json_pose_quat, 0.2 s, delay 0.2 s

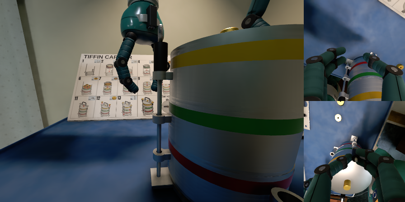R 394 -101 207, -2 0 -100, -78 -63 2, 5, tips 0 -12 145, 12 11 146, -12 10 146. L 421 112 143, 0 0 -100, 70 -71 0, 36, tips 0 27 146, 12 -26 147, -12 -26 147. Base. Head 16 11. Camera 190 26 152, 94 28 -18, 28 -96 0
{"right": {"position": [0.394, -0.101, 0.207], "rotation": [0.007, 0.902, -0.431, -0.010], "gripper": 0.005, "thumb": [0.000, -0.012, 0.145], "index": [0.012, 0.011, 0.146], "middle": [-0.012, 0.010, 0.146]}, "left": {"position": [0.421, 0.112, 0.143], "rotation": [0.002, -0.925, -0.381, 0.000], "gripper": 0.036, "thumb": [0.000, 0.027, 0.146], "index": [0.012, -0.026, 0.147], "middle": [-0.012, -0.026, 0.147]}, "base": [0.000, 0.000, 0.000], "head": [0.287, 0.184]}

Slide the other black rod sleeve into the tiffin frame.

{"right": {"position": [0.394, -0.101, 0.194], "rotation": [0.004, 0.902, -0.431, -0.007], "gripper": 0.000, "thumb": [0.000, -0.002, 0.140], "index": [0.012, 0.004, 0.143], "middle": [-0.012, 0.002, 0.143]}}
